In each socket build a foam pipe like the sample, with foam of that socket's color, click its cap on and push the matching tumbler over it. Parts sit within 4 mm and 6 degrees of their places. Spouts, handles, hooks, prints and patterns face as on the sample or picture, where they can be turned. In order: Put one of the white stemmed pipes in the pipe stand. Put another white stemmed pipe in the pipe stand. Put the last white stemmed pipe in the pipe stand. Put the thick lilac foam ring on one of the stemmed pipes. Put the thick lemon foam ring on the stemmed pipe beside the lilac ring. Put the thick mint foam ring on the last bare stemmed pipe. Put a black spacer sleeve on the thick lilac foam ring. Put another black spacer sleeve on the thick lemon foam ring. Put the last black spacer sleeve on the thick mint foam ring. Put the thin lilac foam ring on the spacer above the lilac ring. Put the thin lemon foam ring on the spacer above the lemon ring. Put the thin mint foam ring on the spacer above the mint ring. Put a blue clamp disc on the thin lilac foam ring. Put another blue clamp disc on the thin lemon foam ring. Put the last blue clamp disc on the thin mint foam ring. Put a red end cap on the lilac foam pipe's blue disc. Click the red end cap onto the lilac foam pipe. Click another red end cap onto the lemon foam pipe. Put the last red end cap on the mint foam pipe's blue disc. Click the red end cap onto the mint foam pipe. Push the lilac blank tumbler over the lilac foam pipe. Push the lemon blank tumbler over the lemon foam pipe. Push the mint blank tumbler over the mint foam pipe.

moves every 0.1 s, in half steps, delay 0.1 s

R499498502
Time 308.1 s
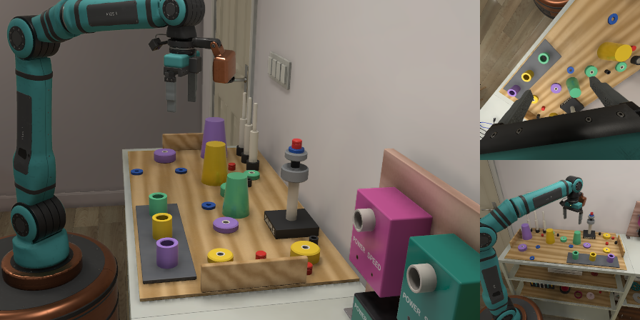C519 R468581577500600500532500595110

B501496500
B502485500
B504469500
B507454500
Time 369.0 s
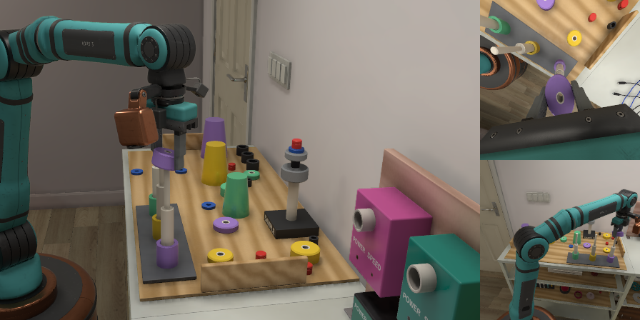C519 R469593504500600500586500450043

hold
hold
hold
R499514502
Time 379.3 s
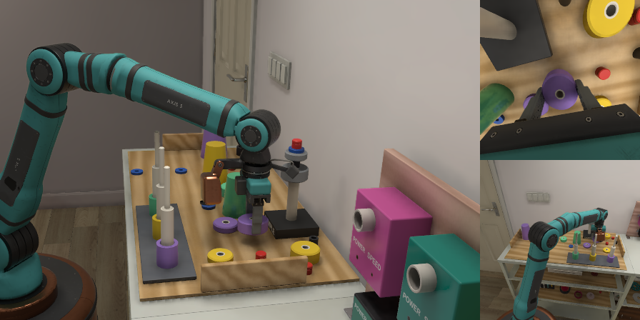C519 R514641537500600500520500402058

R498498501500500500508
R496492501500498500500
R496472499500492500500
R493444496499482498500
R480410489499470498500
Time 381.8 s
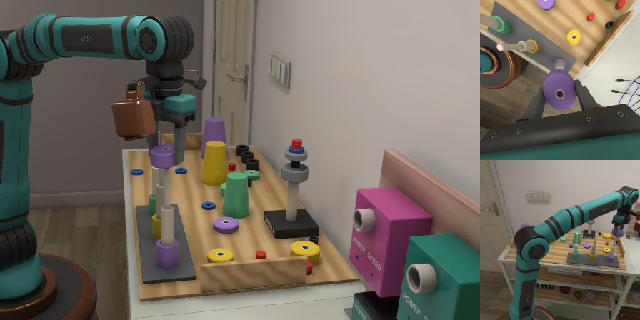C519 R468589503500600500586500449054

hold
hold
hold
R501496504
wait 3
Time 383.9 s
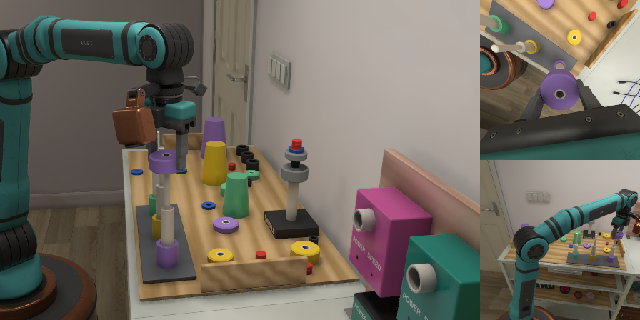C519 R468593504500600500586500449060

R499496502500500500508
R499496502500500500508
R499496502500500500508
R499496502500500500508
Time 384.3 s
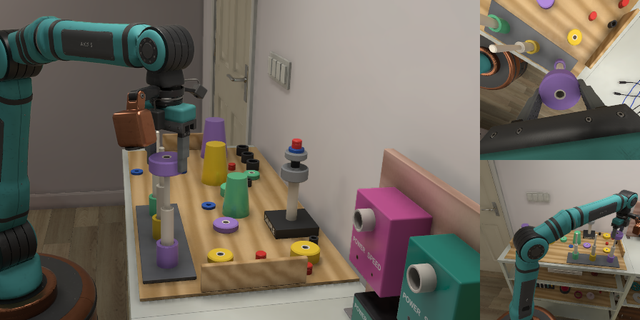C519 R468594504500600500586500449067

R499496502500500500508
R499498502500500500508
hold
R499498502500500500508
hold
R499500502
R499516502500500500508
R497538503
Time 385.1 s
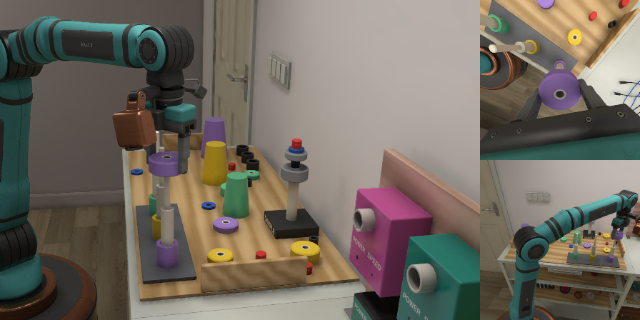C519 R468594504500600500586500449069

R497566503
R499586502
R499586502
R499576502
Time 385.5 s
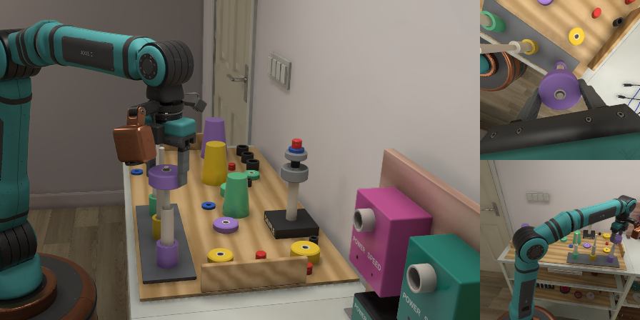C519 R468601504500600500586500449069

R497550503
R499530502
R499512502
R499504502498500501516
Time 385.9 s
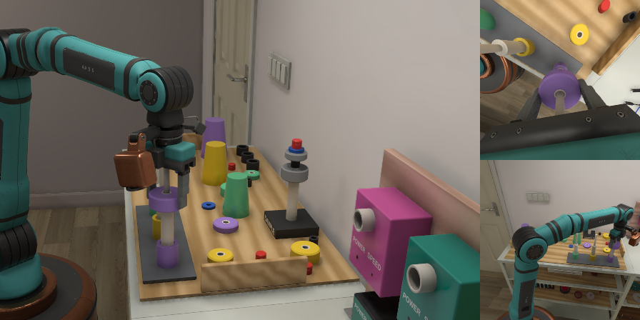C519 R468613504500600501586500449069

hold
hold
R499496502
hold
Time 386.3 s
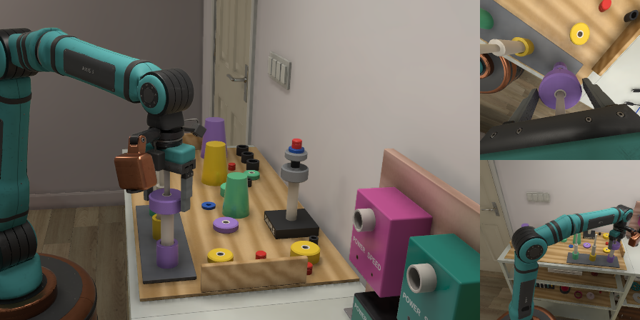C519 R468614504500600500586500449085

hold
R499472502
R499442502
R499404502
R503378503
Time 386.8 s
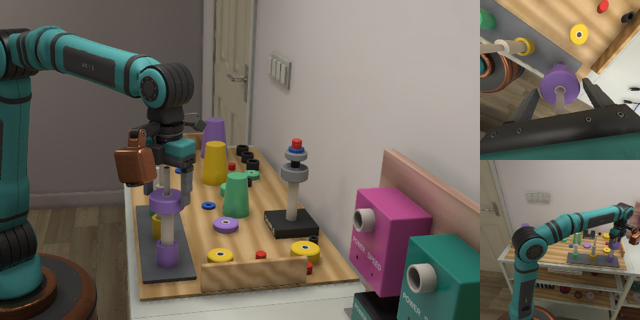C519 R468609504500600500586500449085

R521374507
R546386510500500500493
R581436517
R608488522
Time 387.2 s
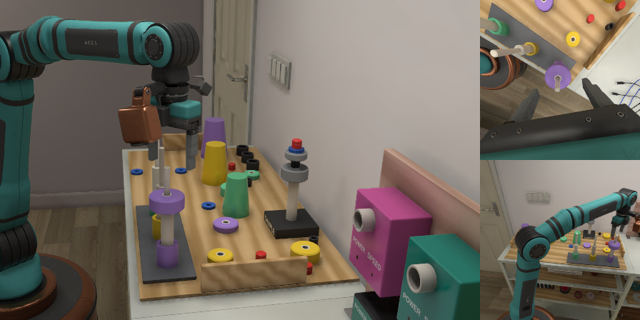C519 R472590504500600499586500449078

R623534526
R628560527
R624572528
R619578527
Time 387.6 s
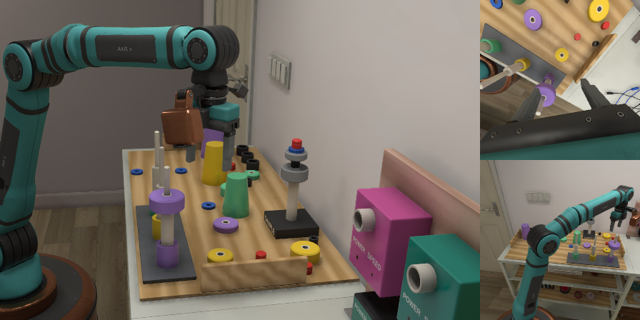C519 R489593507499600500586500449078

R617582526
R617584526
R615586525
R615586525
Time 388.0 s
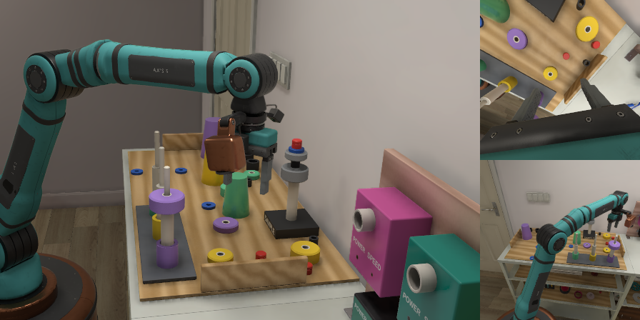C519 R508607511499600500586501449078

R613586525
R613586525
R610588524
R601586522
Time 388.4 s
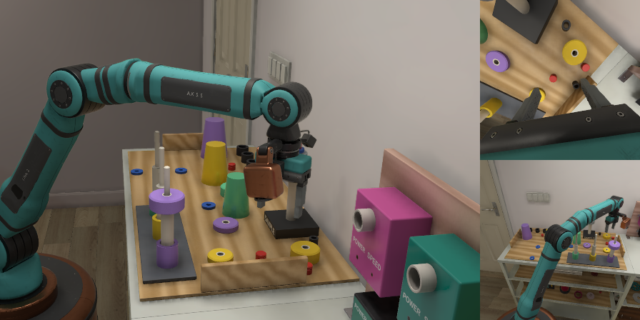C519 R529623515499600500586500449078

R582576519
R558562513
R529536509
R512516505
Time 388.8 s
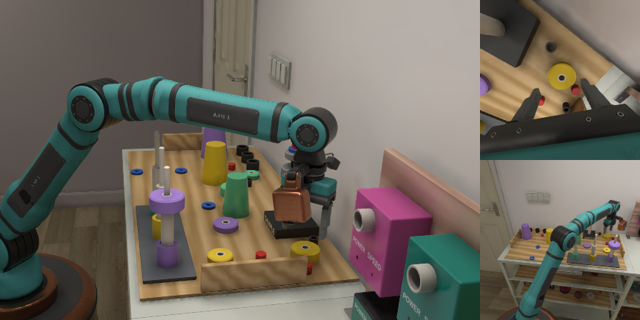C519 R542635518499600500586501449078

R502504501
hold
hold
hold
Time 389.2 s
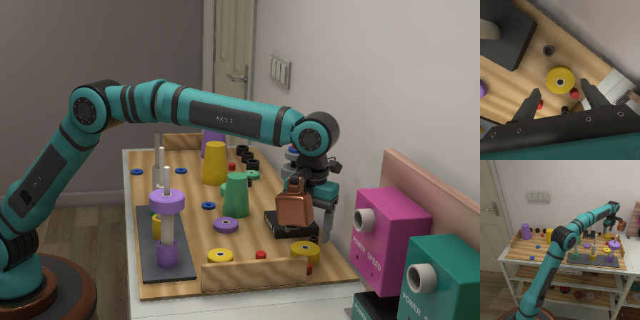C519 R543637518500600500586500449078

hold
hold
R496496499
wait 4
R499520502
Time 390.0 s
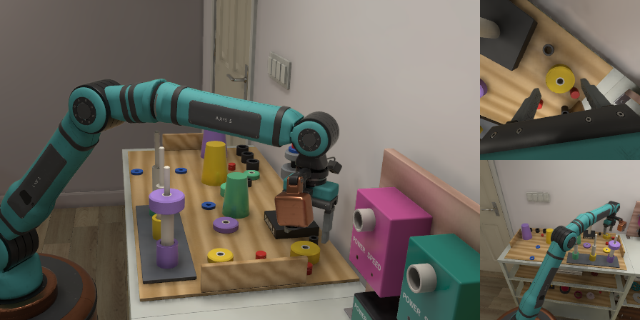C519 R543637518500600500586500449078

R499542502
R499560502
R500562500500500500497
R498548501500500500496
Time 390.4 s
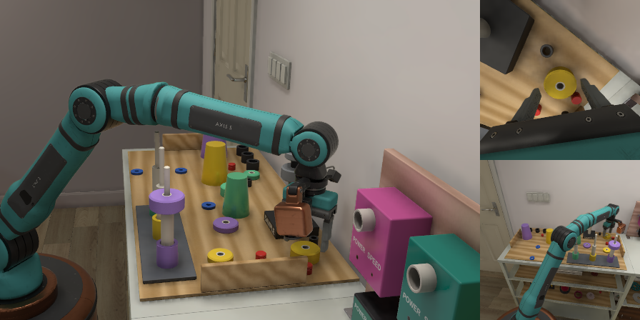C519 R543644518500600500586500449078

R498530501
R499512502499500498497
R499502502
R499498502499500498497
